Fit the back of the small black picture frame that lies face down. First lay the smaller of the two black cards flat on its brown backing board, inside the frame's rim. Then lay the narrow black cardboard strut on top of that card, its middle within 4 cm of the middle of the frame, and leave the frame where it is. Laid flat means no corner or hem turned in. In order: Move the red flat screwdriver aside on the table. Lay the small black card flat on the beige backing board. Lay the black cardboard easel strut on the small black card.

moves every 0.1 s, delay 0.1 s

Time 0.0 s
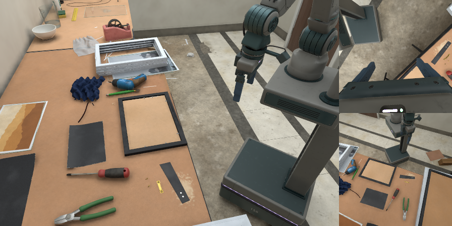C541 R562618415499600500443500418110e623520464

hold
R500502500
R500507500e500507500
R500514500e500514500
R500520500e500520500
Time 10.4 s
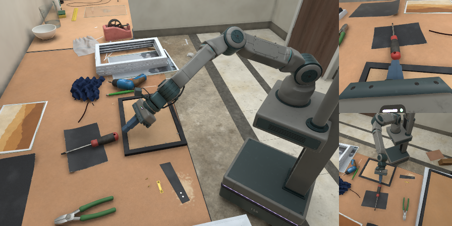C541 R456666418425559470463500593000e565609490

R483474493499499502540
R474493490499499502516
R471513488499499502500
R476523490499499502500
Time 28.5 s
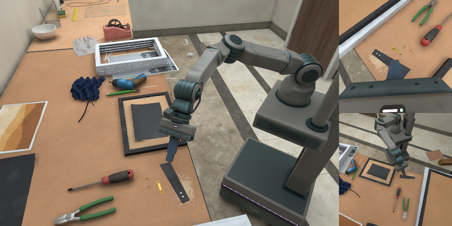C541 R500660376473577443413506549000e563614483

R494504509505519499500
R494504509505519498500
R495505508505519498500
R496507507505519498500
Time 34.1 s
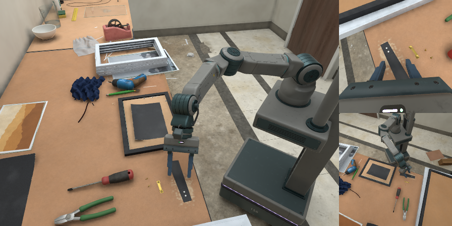C541 R508670368495582442401501511053e562625474

R502509499499481501500
R502507500499481501500
R501505500500482501500
R501502499500488500500
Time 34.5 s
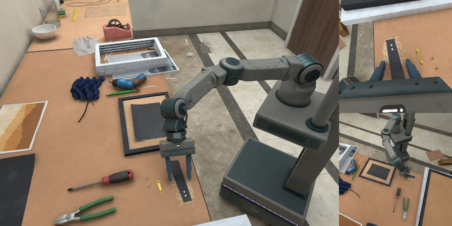C541 R509674367510581442401500483053e563632466

R501501500
hold
hold
hold
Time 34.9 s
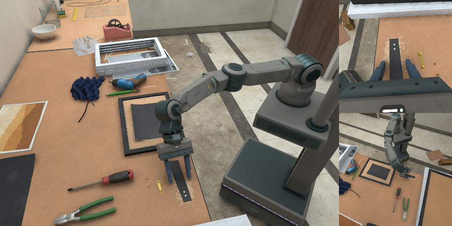C541 R509674367516581443404500473053e564634460

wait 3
R500501501
R500502501
hold
hold
R500502501500500500476
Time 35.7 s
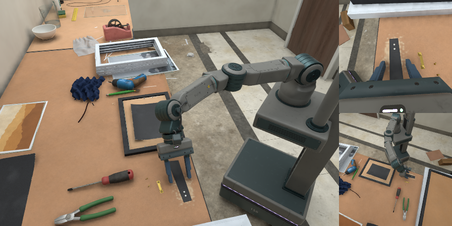C541 R509674367516581443404500473053e564634460

hold
hold
hold
R498497504
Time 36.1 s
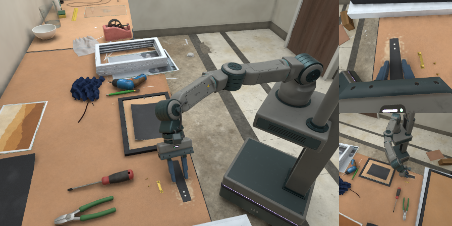C541 R509674367516581443404500473033e564634461

R496487511501501500496
R491478523
R487476536500501500500
R482482546500501500500
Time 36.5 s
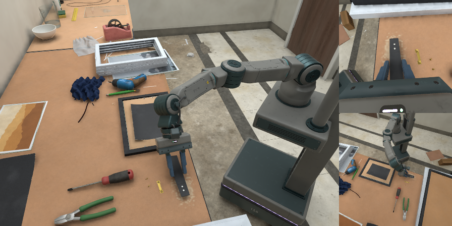C541 R507670372515581444403500474033e563631464

R481486551500502500500
R481490552
R481493552
R481496552500501500500
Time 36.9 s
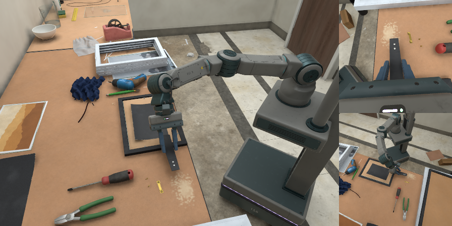C541 R500664392514581443403500476033e561628479

R480497552
R480499552500501499500
R480502551500501499500
R481505551500502500500
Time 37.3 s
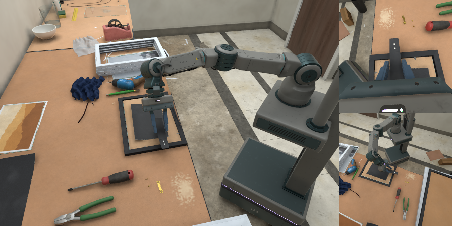C541 R492662414513581443403500477033e560628490

R481507552
R483510547500501500500
R486513537500501500500
R490514524
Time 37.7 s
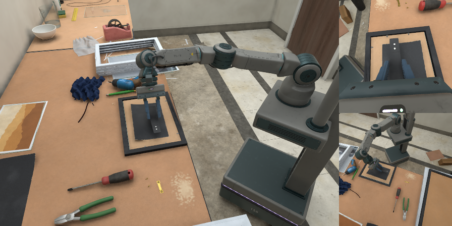C541 R484665435512581442402500479033e560630496

R495513514501501500500
R498510505
R499505502
hold
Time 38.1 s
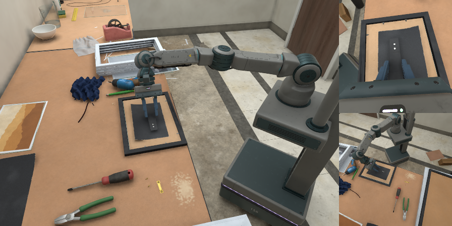C541 R482670442512581443402500480033e560632497

hold
hold
R500500500500500500519
hold
hold
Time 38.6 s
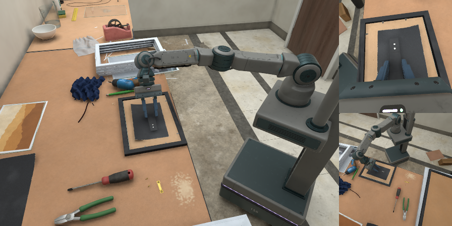C541 R481671442512581443402500480033e560633497

hold
hold
hold
R502492501
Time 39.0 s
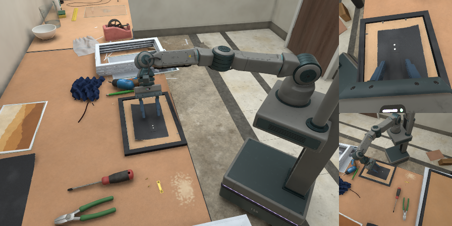C541 R481671442512581443402500480052e560633497

R504478501
R508464503
R513456503
R516455505
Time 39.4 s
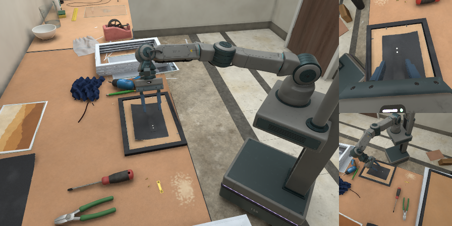C541 R484661442512581443402500480052e560628499

R518458505
R515470504
R508485503
hold
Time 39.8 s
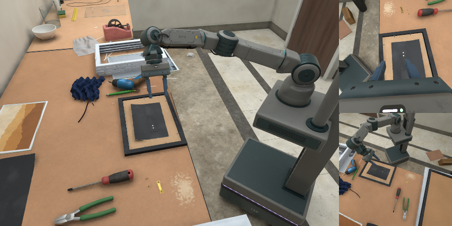C541 R490646444511581443402500481052e563620507

hold
hold
hold
hold
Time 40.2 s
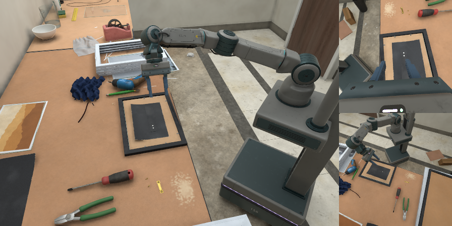C541 R490646444512581443402500480052e563619508

hold
hold
hold
hold
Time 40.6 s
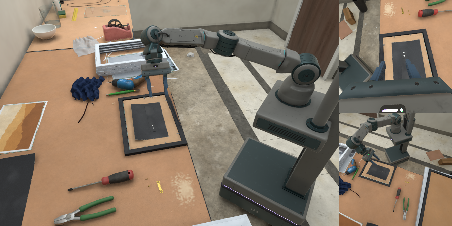C541 R490646444512581443402500480052e563619508

hold
hold
hold
hold
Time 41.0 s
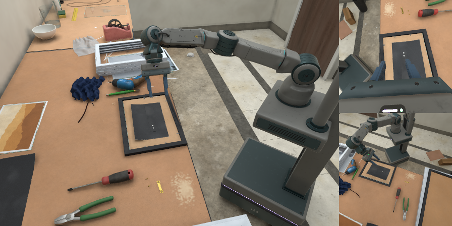C541 R490646444512581443402500480052e563619508

done
